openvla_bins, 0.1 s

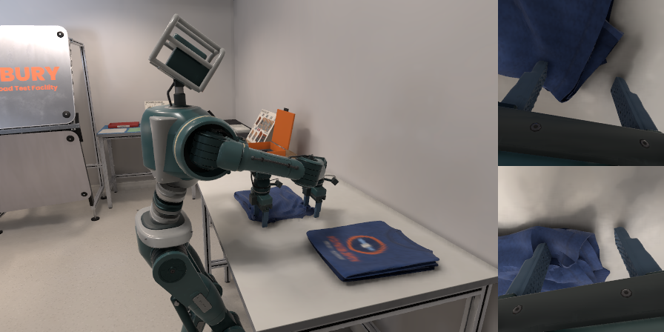R 263 184 1346, -4 92 40, 35 39 -85, 75. L 46 210 1272, -2 91 41, 36 39 -85, 75. Base. Camera 581, -1 -96 -28

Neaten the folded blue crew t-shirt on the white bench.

128 128 128 128 128 128 173 128 125 127 128 128 128 174 128 128 128
